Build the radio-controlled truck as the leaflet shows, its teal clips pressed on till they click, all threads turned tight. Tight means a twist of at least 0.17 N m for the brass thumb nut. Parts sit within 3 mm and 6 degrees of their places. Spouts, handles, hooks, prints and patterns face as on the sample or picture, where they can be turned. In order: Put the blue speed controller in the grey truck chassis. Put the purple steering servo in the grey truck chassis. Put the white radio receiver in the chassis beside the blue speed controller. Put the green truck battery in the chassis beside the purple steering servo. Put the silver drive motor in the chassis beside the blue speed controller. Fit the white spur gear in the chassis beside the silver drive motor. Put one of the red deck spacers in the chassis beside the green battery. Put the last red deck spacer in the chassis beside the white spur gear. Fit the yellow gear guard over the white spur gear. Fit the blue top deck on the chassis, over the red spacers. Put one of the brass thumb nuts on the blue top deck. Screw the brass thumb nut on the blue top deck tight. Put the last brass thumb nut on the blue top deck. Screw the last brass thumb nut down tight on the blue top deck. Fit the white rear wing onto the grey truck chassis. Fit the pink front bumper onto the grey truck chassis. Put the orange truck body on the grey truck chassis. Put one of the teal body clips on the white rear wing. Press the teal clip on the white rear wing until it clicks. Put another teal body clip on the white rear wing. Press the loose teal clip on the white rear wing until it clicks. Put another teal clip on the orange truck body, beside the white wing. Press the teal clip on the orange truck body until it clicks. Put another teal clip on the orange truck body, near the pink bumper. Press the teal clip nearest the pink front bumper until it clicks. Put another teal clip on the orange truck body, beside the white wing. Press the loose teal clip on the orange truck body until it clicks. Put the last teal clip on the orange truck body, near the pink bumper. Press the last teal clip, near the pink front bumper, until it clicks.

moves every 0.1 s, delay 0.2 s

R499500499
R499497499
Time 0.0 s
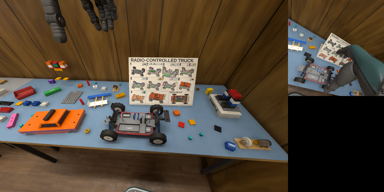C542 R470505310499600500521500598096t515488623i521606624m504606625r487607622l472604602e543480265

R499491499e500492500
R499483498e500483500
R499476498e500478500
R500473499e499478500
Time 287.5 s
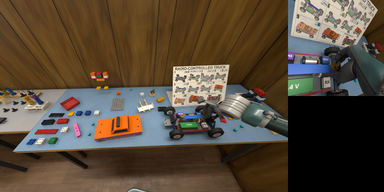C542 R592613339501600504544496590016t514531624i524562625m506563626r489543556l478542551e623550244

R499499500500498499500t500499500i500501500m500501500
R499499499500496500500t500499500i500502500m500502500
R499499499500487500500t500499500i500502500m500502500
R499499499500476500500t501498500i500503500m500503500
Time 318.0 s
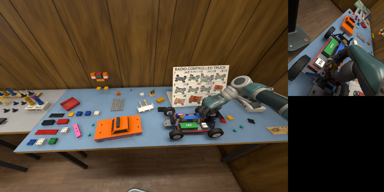C542 R592614339497600500400497497017t514531624i524562625m506563625r490540559l479540553e615553266

R498500499500550500500i498492498r499501499e512490458
R498499499501546500500l500501499
R498499499501541500500t503511497i499494499m500496499r499501499e505487473
R498500499500537500500t503512497i499493498m500495499r500501499
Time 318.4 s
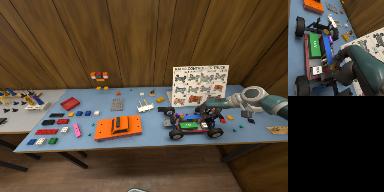C542 R592614339498600502423497564016t514531624i524562625m506563624r490541557l479541552e622552247

R498500499500535500500t503514496m499494498r500502499
R498500499500533500500t503516495i498491497m499493497e501499492
R498500499500533500500e501507496
R498500500500535500500e501515501
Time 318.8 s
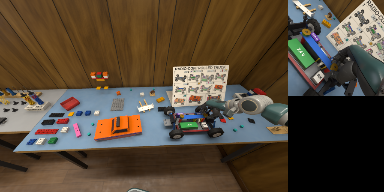C542 R592614339500600503466497594017t514531624i524562625m506563625r490543556l478542551e624547239

R498500500500538500500e501516505
R499499500501538500500
R499499500501534499500
R499499500500527499500
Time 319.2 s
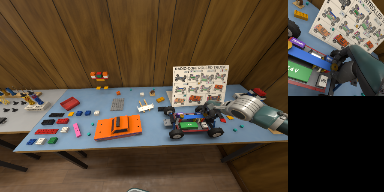C542 R592614339500600504515496599016t514531624i523562625m505563624r490543556l478542551e624551238

R499499500500515500500
hold
R500499500
R500499500499500499500t504515496i499493498m501495498
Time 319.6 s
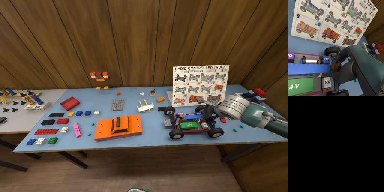C542 R592614339501600505544495590016t514531624i523562625m505563624r490543556l478542551e623552244

Rt504512496i499494498m501496498
Rt504511497m500496499
R499499500t502507498i499497499m500498499
Rt500502500i500499500m500499500
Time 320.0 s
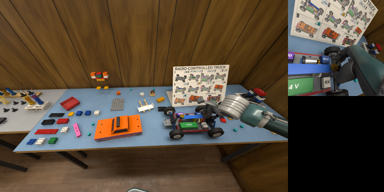C542 R592614339502600504544496590017t515531624i524562625m506563624r490543556l478542551e623552244

R499500500500499500500t499500500i500501500m500501500
R499500499500498500500t500499500i500502500m500502500
R499500499500494500500t500499500i500503500m500503500
R499499499500485500500t500498500i500503500m500503500
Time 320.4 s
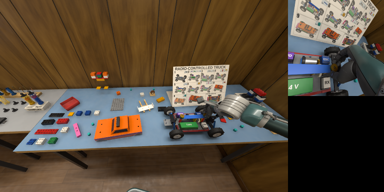C542 R592614339502600504543496590020t514529625i524563625m506564625r490543556l478542551e623552244

R499499499500475500500t500497500i500504500m500503500
R499499498500467500500t500497499m500501500
R499499499500463500500i500503500r500499501l500499501e502498486
R499498499500462500500t501499500m500501500r500499502
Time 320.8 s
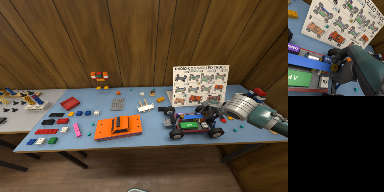C542 R592614339501600503519496598026t514526625i524567625m506567625r490543556l478542551e624552240

R500498500500463500500r500498506l501498505
R500499499500464500500r500499504l501499504
R499498500501463500500r500497504
R498498499501461500500r500499505l500500502e498511516
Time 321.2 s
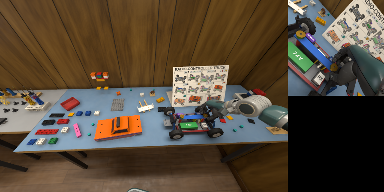C542 R592614339499600503467497594029t515525624i524569625m506568625r490541560l479540554e625552237

R498498499500459500500
R498499499500455500500l500500502
R498498500500450500500l500500502
R498499500500448500500r500500501
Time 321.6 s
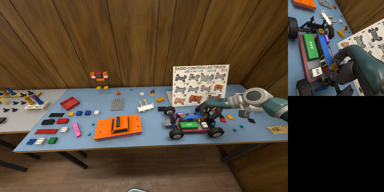C542 R592613339498600502422497562029t515525624i524569625m506568625r490540565l478540557e623555243

R498499500500448500500l500500502
R499500499500448500500e475502552
R499500499500448499500e472496549
R499500500500448499500
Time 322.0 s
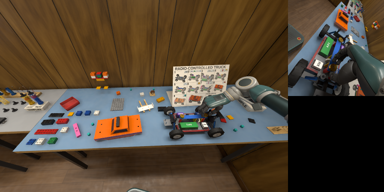C542 R591613339496600501400496493029t515525624i524569625m506568625r490540566l478540559e617558261

R499500500500448498500l501499500e469496542
R499500500500448498500
R499500499500448498500
R499501499500448498500
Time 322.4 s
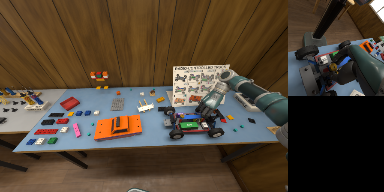C542 R591613339497600499431497428029t515525624i524569625m506568625r490540566l479539559e606557278

R499500499500450498500
R499500498500459499500e490481509
R498500497500475499500
R499500498500490499500
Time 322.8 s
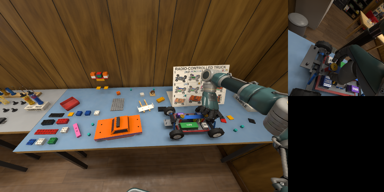C542 R591613339499600498496498400029t515525624i524569625m506568625r490540566l479539559e598551287

hold
hold
hold
Rt500503500i500497500m500498500
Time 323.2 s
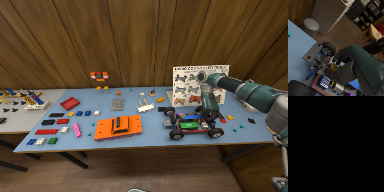C542 R591614338500600497511497401029t515525624i524569625m506568625r490540566l479539559e598548287

R498499499500501500500t500505500i500495500m500496500
Rt500505500i500495500
R499499499500502500500t500505500i500495500m500496500
Rt500504500i500497500m500496500
R499500499500503500500t500499500i500500499m500496501
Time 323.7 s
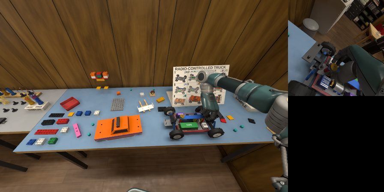C542 R591614338500600497509497400021t515529624i524565626m506565625r490540566l479539559e597549287

R499500499500511500500m500496501
R499500499500522500500t501511497i499493498m500497498r500500499
R499499499501534500500t502520494i498489498m500493496r500500497l500500497
R499500499501543500500i499490498l501500497e509507492
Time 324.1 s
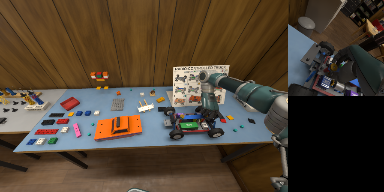C542 R591614338500600497498497400020t515528625i524564625m506562626r490540566l479539559e598549287

R500499499500547500500t503520493i499490497m499492496r500500497
R500499498500548500500t504521493i498489496r500500497l501501497
R499499498500548500500t505524492i498488496m499490496e522503475
R499499497500548500500t505526490i497486495m500489495r500500497l500500498
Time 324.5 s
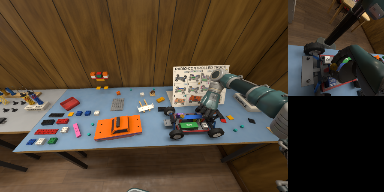C542 R591614339499600498441498419016t513531624i524562625m506561625r490540563l479539557e601552284

R498499498500548500500t506528489r500500497l500500498
R498499497501548500500l500500498e527501459
R498499497501548500500i498486495r500501498l500501498
R498500497501548500500e521497456
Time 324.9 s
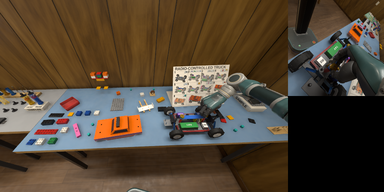C542 R592614339498600499403497476015t513531624i524562625m506561625r490540559l479539553e611553271

R498500498501548500500
R498499498501547500500t507527489r499501499l500501499
R498499498501546500500e510494464
R498500499501544500500
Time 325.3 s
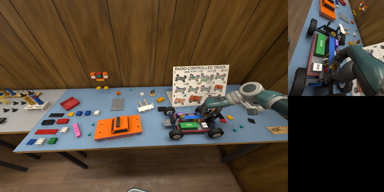C542 R592614339498600501410497543015t513532624i524562625m506561625r490540558l479540552e621552253

R498500499501540500500i497485495r500501499l500501499
R498500499500536500500t508525490i497486495
R498500499500534500500m499489495r500501499
R498500499500534500500t509527489i497485494r500502499e501501494
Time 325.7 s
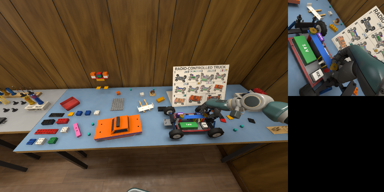C542 R592614339498600503450497587015t512532624i524562625m506562625r490541557l478542551e624549240

R498500499500535500500e501509498
R498500499500534499500
R499499500501532499500
R499499500501528500500t514526490
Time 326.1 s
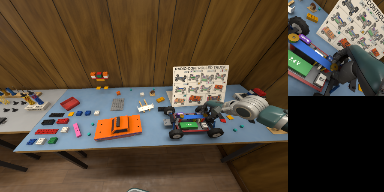C542 R592614339499600503496497600014t509533623i525561625m506562625r490543556l478542550e624549237

R499499500500523500500t516526490
R499499500500518500500
R499499500500514500500t517527489i496485494
R500499500500510499500
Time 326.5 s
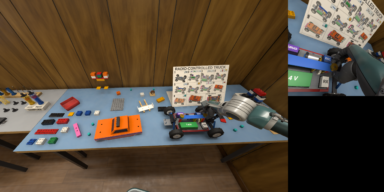C542 R592614338501600504531496595013t508533623i525561625m506561625r490543556l478542550e624550241

R500499499500506499500
hold
hold
Rt509519493i497490496m500491496
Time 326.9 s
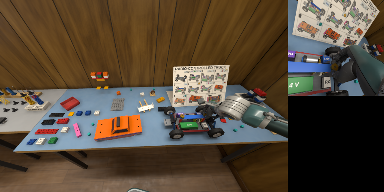C542 R592614338502600504542496591014t513532624i525560624m505563625r490543556l478542550e624550244

Rt502506499i499497499m500497499
Rt500499500i500501500m500501500
Rt500499500i500501500m500501500
Rt501499500i500502500m500502500
Rt501498500i500502500m500502500
Rt501494500i499506500m500505500r500499502l500499501
Rt502494500i499506500m500503500r500498504l500499503
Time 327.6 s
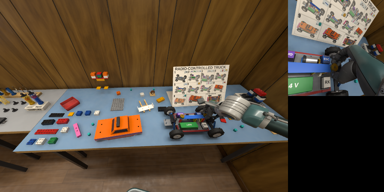C542 R592614338502600504542496591019t513530624i526562625m505564625r490543556l478542550e623550244

Rt502496500i498506500m501504500r500496505l501498506
R499499500t501499500i499502500r500498506l501499504
Rt500501500m501504500r500500504
Rt500501500r500501503l500500502
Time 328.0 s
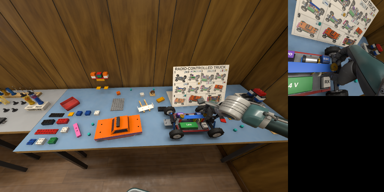C542 R592614338502600504542496590029t515524624i524569625m506567625r490541559l478541554e623550244

Rr500500502
Rm500501501r500500502
Rr500500502l500500502
hold
Rm499500500
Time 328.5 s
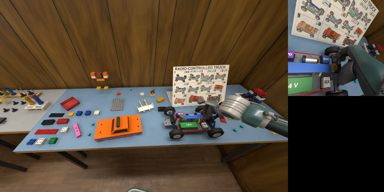C542 R592614339502600504542496590030t515525624i524569625m507570626r490540565l478540558e623550244

R499500499500498500500m499499500l501499501
R499499499500488500500
R499499499499478500500m500499500
R499498499500469500500
R498499499500464501500
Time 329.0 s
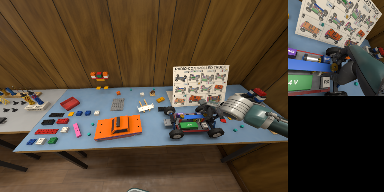C542 R592614338501600504532496595030t515525624i524569625m506570626r490540566l479539560e624550242

R499499499500463500500
R499499500500464500500e500498498
R499499500501464500500
R499500500501466500500
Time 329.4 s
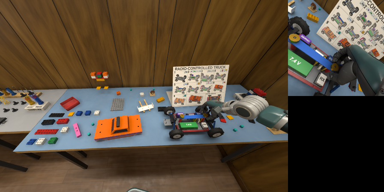C542 R592614338500600503483497598030t515525624i524569625m506569626r490540566l479539560e625551237

R499501499500469500500
R498500499500477500500
R497499499501488500500
hold
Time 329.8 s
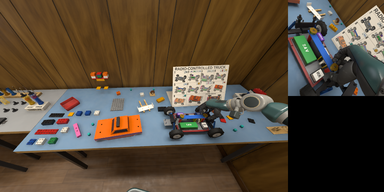C542 R592614339498600503441497581030t515525624i524569625m506569626r490540566l479539560e624552240

hold
hold
Rt500504501i500497501m500494500
R499499499499501500500t500504501
R499499499t500505500i500496500m500494500
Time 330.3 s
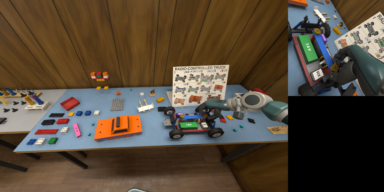C542 R592614339498600503436496577030t515525624i524569625m506569626r490540566l479539560e624552241

R499499499500501500500t500506500i500494500m500494500
Rt500507500i500494500m500499500
R499500499500501500500t500501499i500495500m500500499
R499500499500501500500i500494500
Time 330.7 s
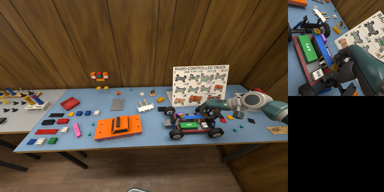C542 R592614339498600503437497578020t515529625i524565625m506564626r490540566l479539560e624552241

R498500500500502500500t501510497i499496499m500494498
R498500499500507500500t502522494i498492497m500489496r500500498l500500498
R499500499500514500500t503532489i498489495m499485494r500500497
R499500499500521499500t504533487i498487495m499485494l501500497
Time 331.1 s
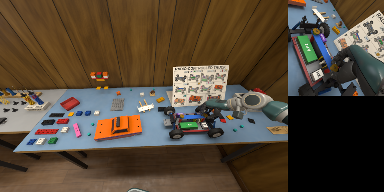C542 R592614339498600503439496579018t515529625i524560626m506564625r490540566l479539560e624552241

R499500500500527499500m499484493r500500497e501492491
R499499500500530500500r500500497l501501497
R499499500500530500500t508530488m499483493r500500497
R500499500500530500500
